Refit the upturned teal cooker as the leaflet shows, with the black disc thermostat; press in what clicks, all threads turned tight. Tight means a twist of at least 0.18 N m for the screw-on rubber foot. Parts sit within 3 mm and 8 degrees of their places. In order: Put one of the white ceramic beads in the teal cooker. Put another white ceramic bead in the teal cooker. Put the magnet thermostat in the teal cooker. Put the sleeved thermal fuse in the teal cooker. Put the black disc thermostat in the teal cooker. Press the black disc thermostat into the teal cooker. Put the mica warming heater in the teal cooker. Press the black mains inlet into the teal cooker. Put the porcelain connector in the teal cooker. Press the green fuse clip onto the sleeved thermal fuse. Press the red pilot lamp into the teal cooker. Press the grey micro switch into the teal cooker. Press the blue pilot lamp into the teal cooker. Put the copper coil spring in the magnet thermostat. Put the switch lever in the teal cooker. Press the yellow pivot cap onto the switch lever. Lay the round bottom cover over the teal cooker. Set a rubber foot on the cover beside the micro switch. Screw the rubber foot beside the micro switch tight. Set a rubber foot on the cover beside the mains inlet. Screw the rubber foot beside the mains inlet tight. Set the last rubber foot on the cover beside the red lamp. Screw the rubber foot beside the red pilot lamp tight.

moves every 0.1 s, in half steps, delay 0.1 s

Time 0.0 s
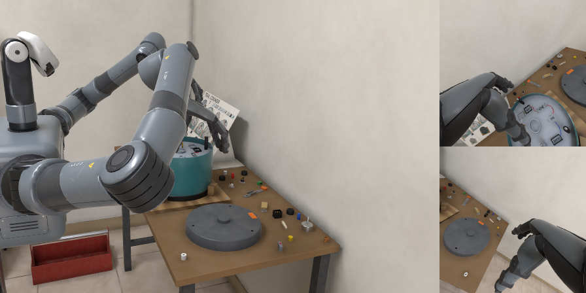C519 R492587491499600501594500534096t517487622i529606624m506607625r482607621e473567398 L472585602500600500406500466096t517513622i529394623m506393625r482393621e378590610

hold
R500496500 L500496500
R500488500e500488500 L500488500e500488500
R500478500e500476500 L500478500e498476501
R499468498e499466498 L499468498e498466501
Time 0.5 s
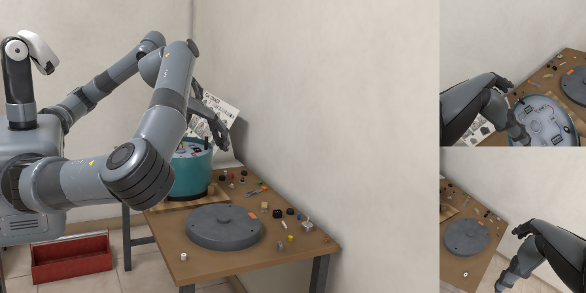C519 R492584491499600501594500534096t517487622i529606624m506607625r482607621e473565398 L473582602500600500406500466096t517513622i529394623m506393625r482393621e378588610

R499460498e500460500 L499458498e500460500
R500450500e501456502 L500450500e503454501
R500446500e500454504 L500446500e504454500
R500456500e500458500 L500456500e503460501
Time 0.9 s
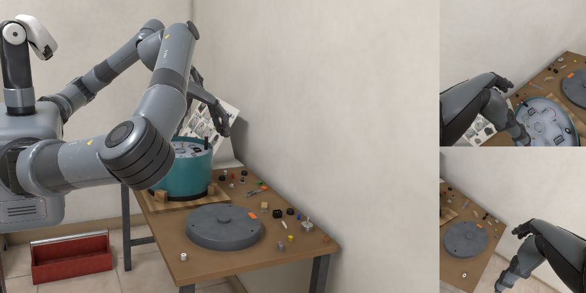C519 R492575491499600501594500534096t517487622i529606624m506607625r482607621e473558398 L472573602500600500406500466096t517513622i529394623m506393625r482393621e379580610

R500458500e500458500 L500458500e500460500
R500458500e500458500 L500458500e500458500
R500458500e500458500 L500458500e500458500
R498458501e500458500 L500460500e500458500
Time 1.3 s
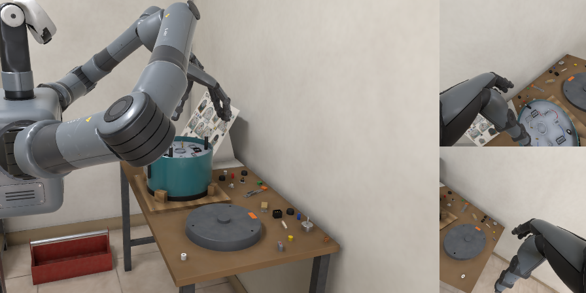C519 R492564491499600500594500534096t517487622i529606624m506607625r482607621e473546398 L472562602500600500406500466096t517513622i529394623m506393625r482393621e379569610

R500460500e500460500 L500460500e497460499
R500462500e500462500 L500460500e500460500
R500464500e500462500 L500462500e500462500
R499462498e500462500 L500462500e500462500
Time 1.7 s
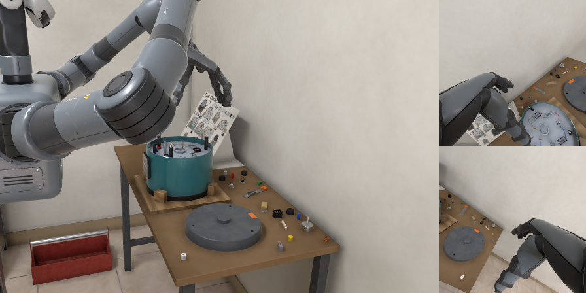C519 R492555491499600501594500534096t517487622i529606624m506607625r482607621e473537398 L472553602500600500406500466096t517513622i529394623m506393625r482393621e379560610

R499460498e500460500 L500462500e498462501
R500456500e500458500 L499458498e500458500
R500460500e500460500 L499460498e498460501
R500460500e500460500 L500458500e500460500
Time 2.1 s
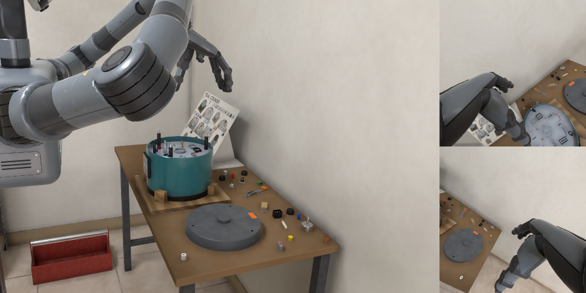C519 R492546491499600500594500534096t517487622i529606623m506607625r482607621e473528398 L472544602500600500406500466096t517513622i529394623m506393625r482393621e379551610

R500460500e500458500 L500460500e500460500
R500464500e499460498 L500464500e497460499
R500472500e499464498 L500472500e494464502
R500482500e501474497 L500480500e496476500
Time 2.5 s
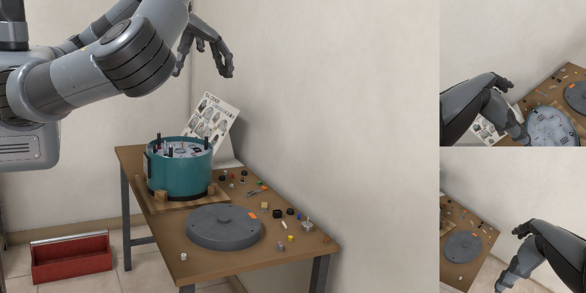C519 R492538491499600501594500534096t517487622i529606623m506607625r482607621e473519398 L472537602500600500406500466096t517513622i529394623m506393625r482393621e378542610

R500492500
hold
L500500500
hold
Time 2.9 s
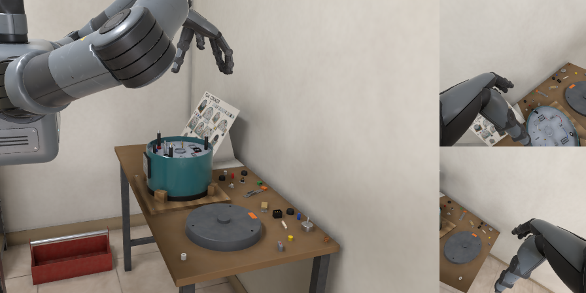C519 R492537491499600501594500534096t517487622i529606623m506607625r482607621e473518398 L473536602500600500406500466096t517513622i529394623m506393625r482393621e378541610

hold
hold
L499500498
L497508499498504501500
L496518500498510504500
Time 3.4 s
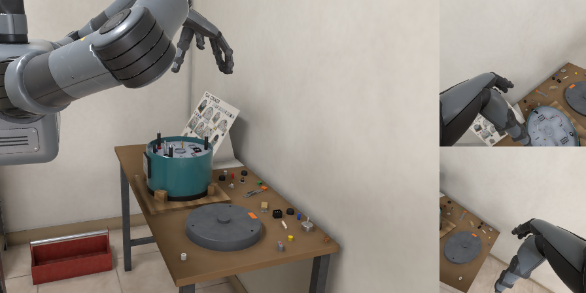C519 R492537491499600501594500534096t517487622i529606623m506607625r482607621e473518398 L472536602500600500406500467096t517513622i529394623m506393625r482393621e378541610

L494530502499514506500e494524502
L491538501498516504500e496530500
L489546502496520505500e490534499
L483552504494522506500e484538498
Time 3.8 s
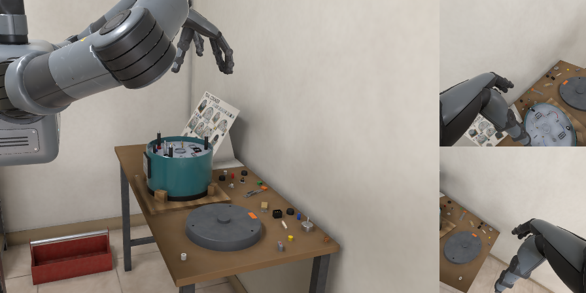C519 R492537491499600501594500534096t517487622i529606624m506607625r482607621e473518398 L471543602496600498403496478096t517513622i529394623m506393625r482393621e376548610

L477558505494524506500
L469562508493526504500
L464564511492528503500
L459566514492528503500e459548488
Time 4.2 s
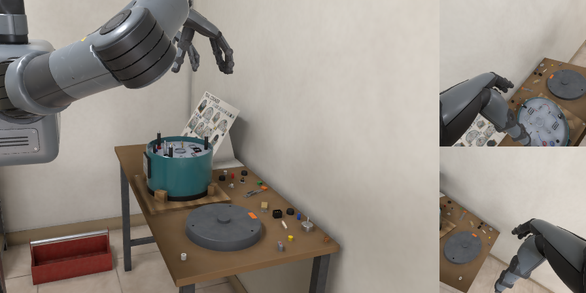C519 R492537491499600501594500534096t517487622i529606623m506607625r482607621e473518398 L465556603492600494400492497096t517513622i529394623m506393625r482393621e369558609

L453568519493526500500e447544484
L445566521494522499500e439542480
L436564522495520496500e436540475
L430558524497518495500e433538470
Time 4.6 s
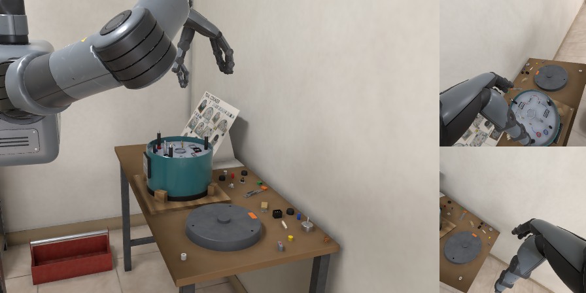C519 R492537491499600501594500534096t517487622i529606623m506607625r482607621e473518398 L453571608492599491401493516096t517513622i529394623m506393625r482393621e356568604

L426554526500516496500e432528468
L425548527501514494500e431516466
L425542527501512494500e431510464
L424536526504510495500e436504463
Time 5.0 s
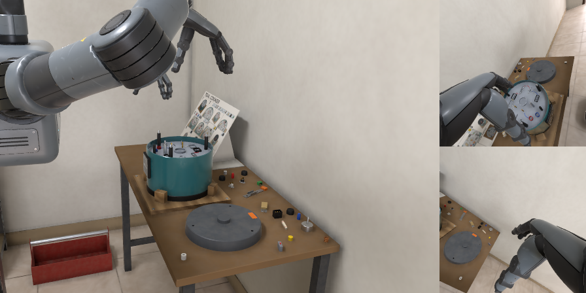C519 R492537491499600501594501534096t517487622i529606623m506607625r482607621e473518398 L437583614496600491404499527096t517513622i529394623m506393625r482393621e341573596

R499500498 L427530523505508497500e439498465
L432524520506506498500e445494467
L437516517506504498500e450490468
L445512514506504498500e458488472
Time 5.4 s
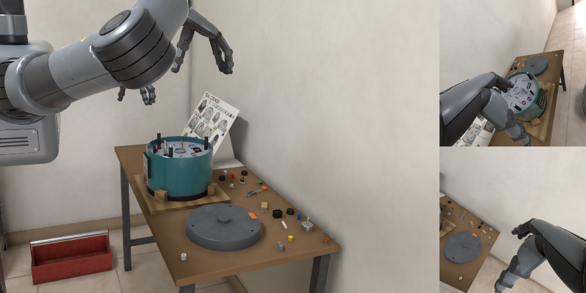C519 R492537491499600501594500534096t517487622i529606623m506607625r482607621e473518398 L421589619499600495405501532096t517513622i529394623m506393625r482393621e328573588

L455508512506504498500e469490477
L468506509504502500500e476492482
L479504504e486492490
L489500502501500502500
